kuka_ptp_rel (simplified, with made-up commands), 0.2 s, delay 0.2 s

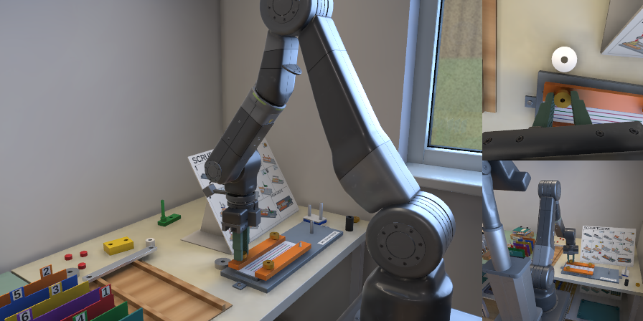R joints -1 37 106 0 36 168, 459 -56 51, 0 0 -100, 23 -97 0, 24. Torso joints 442. Base. Camera -115 690 508, 59 -77 -24, -80 -61 -1

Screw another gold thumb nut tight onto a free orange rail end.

GRIP(39.3)
